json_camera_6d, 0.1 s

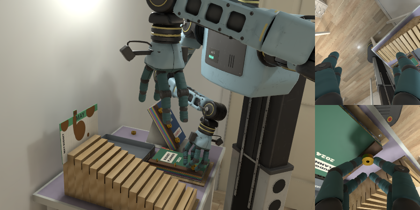R 125 222 1170, -37 91 19, 36 33 -87, 19, tips 19 -17 131, 19 18 131, -19 11 128, -19 -9 128. L 9 1 658, -6 94 33, -40 -33 86, 112, tips 19 66 131, 19 -66 131, -19 -66 131, -19 66 131. Base. Camera 663, 6 -94 -33
{"right": {"position": [0.125, 0.222, 1.170], "rotation": [0.857, 0.250, 0.452, 0.364, 0.329, -0.872], "gripper": 0.019, "thumb": [0.019, -0.017, 0.131], "index": [0.019, 0.018, 0.131], "middle": [-0.019, 0.011, 0.128], "ring": [-0.019, -0.009, 0.128]}, "left": {"position": [0.009, 0.001, 0.658], "rotation": [-0.916, 0.086, -0.392, -0.398, -0.327, 0.857], "gripper": 0.112, "thumb": [0.019, 0.066, 0.131], "index": [0.019, -0.066, 0.131], "middle": [-0.019, -0.066, 0.131], "ring": [-0.019, 0.066, 0.131]}, "base": [0.000, 0.000, 0.000]}

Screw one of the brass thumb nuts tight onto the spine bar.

{"right": {"position": [0.123, 0.223, 1.176], "rotation": [0.962, 0.245, 0.123, 0.039, 0.325, -0.945], "gripper": 0.004, "thumb": [0.019, -0.010, 0.129], "index": [0.019, 0.009, 0.128], "middle": [-0.019, 0.011, 0.129], "ring": [-0.019, -0.009, 0.128]}, "left": {"position": [0.009, 0.001, 0.658], "rotation": [-0.916, 0.084, -0.393, -0.398, -0.327, 0.857], "gripper": 0.112, "thumb": [0.019, 0.066, 0.131], "index": [0.019, -0.066, 0.131], "middle": [-0.019, -0.066, 0.131], "ring": [-0.019, 0.066, 0.131]}, "base": [0.000, 0.000, 0.000]}
